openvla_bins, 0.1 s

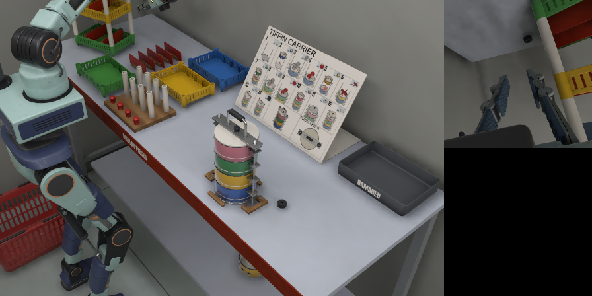R -328 -594 2102, -57 3 82, -73 42 -53, 34. Base. Camera 1011, 0 -78 -63

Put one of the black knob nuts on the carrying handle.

126 127 132 129 127 128 63 128 128 128
